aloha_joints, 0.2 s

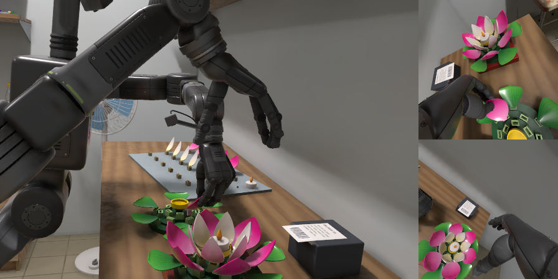R joints 130 99 -83 118 -88 94 -162, 329 -462 302, 0 0 -100, 100 0 0, 96, tips 15 -12 123, 21 106 124, 4 106 125, -13 107 122, -28 104 102. L joints 96 -10 -93 83 87 -67 24, 349 -208 96, -15 26 -95, -31 91 29, 0, tips 15 -39 124, 24 -52 125, 6 -51 125, -10 -43 56, -22 -41 51. Torso joints 245. Base. Camera 129 -1041 425, 26 94 -21, 97 -25 6
[1.683, -0.174, -1.628, 1.445, 1.516, -1.169, 0.418, 0.00, 0.015, -0.039, 0.124, 0.024, -0.052, 0.125, 0.006, -0.051, 0.125, -0.010, -0.043, 0.056, -0.022, -0.041, 0.051, 2.272, 1.734, -1.456, 2.052, -1.527, 1.649, -2.823, 1.00, 0.015, -0.012, 0.123, 0.021, 0.106, 0.124, 0.004, 0.106, 0.125, -0.013, 0.107, 0.122, -0.028, 0.104, 0.102, 0.245, 0.000, 0.000, 0.000]

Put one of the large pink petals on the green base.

[1.678, -0.171, -1.632, 1.448, 1.503, -1.157, 0.420, 0.00, 0.015, -0.047, 0.122, 0.023, -0.050, 0.124, 0.006, -0.047, 0.123, -0.011, -0.043, 0.055, -0.021, -0.041, 0.052, 2.273, 1.734, -1.456, 2.052, -1.527, 1.649, -2.823, 1.00, 0.015, -0.012, 0.123, 0.021, 0.106, 0.124, 0.004, 0.106, 0.125, -0.013, 0.107, 0.122, -0.028, 0.104, 0.102, 0.245, 0.000, 0.000, 0.000]
